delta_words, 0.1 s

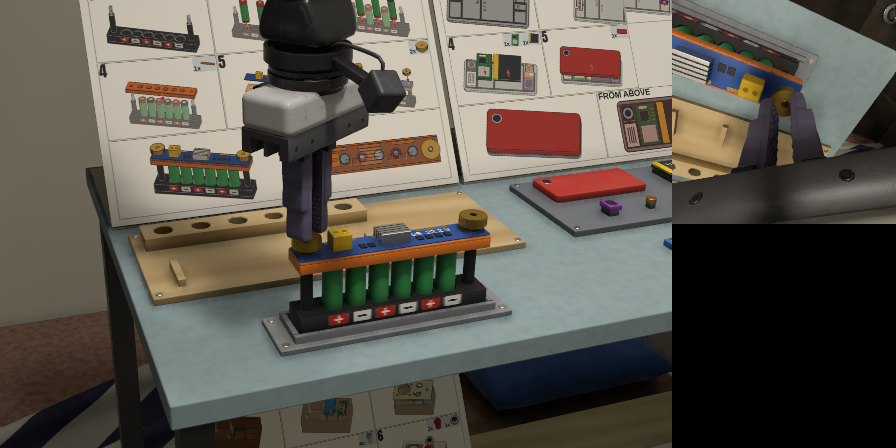R -20 328 733, 0 100 0, -57 0 -82, 12. Base. Camera 438, 1 41 91, 100 -1 0

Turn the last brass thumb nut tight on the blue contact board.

R right 0 ccw 28 B500500500
